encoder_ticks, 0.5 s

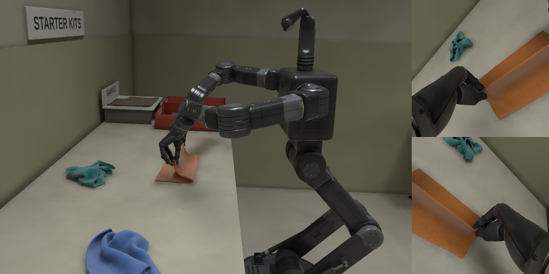R joints 97 35 -107 103 64 -67 76, 497 -121 82, -21 0 -98, 98 0 -21, 0, tips 13 39 126, 26 49 125, 4 55 127, -13 47 122, -28 49 109. L joints 87 36 -93 100 62 -71 62, 508 111 84, -20 3 -98, -97 13 20, 0, tips 15 -37 126, 22 -50 126, 4 -52 127, -12 -47 121, -28 -49 109. Torso joints 281. Base. Camera 375 1477 602, 1 -96 -29, -100 -2 4
3149,2451,831,3222,2782,1286,2912,0,13,39,126,26,49,125,4,55,127,-13,47,122,-28,49,109,3036,2454,986,3188,2749,1237,2754,0,15,-37,126,22,-50,126,4,-52,127,-12,-47,121,-28,-49,109,281,0,0,2048

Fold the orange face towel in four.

3097,2385,846,3019,2911,1303,2755,0,17,66,115,20,37,120,4,45,123,-13,48,122,-28,49,109,3013,2358,980,2956,2866,1257,2585,0,17,-65,115,20,-36,120,5,-44,123,-12,-47,122,-28,-49,109,282,0,0,2048
